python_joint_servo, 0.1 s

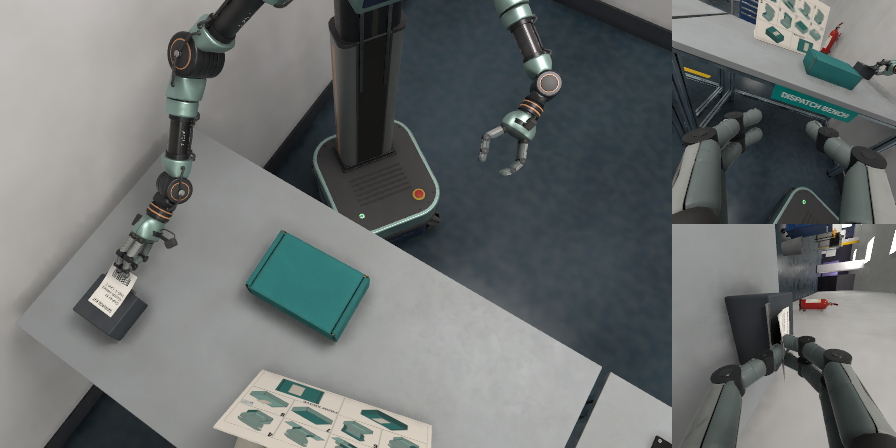R joints -19 48 51 -72 -26 148, 325 -821 103, 54 -77 -33, 19 -27 94, 0, tips 0 -7 144, 12 5 146, -12 5 146. L joints -19 14 91 91 -55 10, 404 137 96, 49 -79 -36, -75 -59 29, 49, tips 0 33 145, 12 -32 147, -12 -32 146. Torso joints 880. Base. Camera 922 -461 1390, -37 11 -92, 37 93 -3
right.servo_j([-0.325, 0.833, 0.895, -1.255, -0.454, 2.580])
right.gripper.move(0.000)
right.move_thumb(0.000, -0.007, 0.144)
right.move_index(0.012, 0.005, 0.146)
right.move_middle(-0.012, 0.005, 0.146)
left.servo_j([-0.328, 0.253, 1.583, 1.590, -0.954, 0.178])
left.gripper.move(0.049)
left.move_thumb(0.000, 0.033, 0.145)
left.move_index(0.012, -0.032, 0.147)
left.move_middle(-0.012, -0.032, 0.146)
torso.move(0.880)
base.move(0.000, 0.000, 0.000)

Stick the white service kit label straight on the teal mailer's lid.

right.servo_j([-0.476, 0.916, 1.095, -0.995, -0.544, 2.436])
right.move_thumb(0.000, 0.006, 0.138)
right.move_index(0.012, -0.006, 0.141)
right.move_middle(-0.012, -0.007, 0.141)
left.servo_j([-0.328, 0.252, 1.582, 1.589, -0.954, 0.178])
left.move_thumb(0.000, 0.034, 0.145)
left.move_index(0.012, -0.033, 0.147)
left.move_middle(-0.012, -0.032, 0.147)
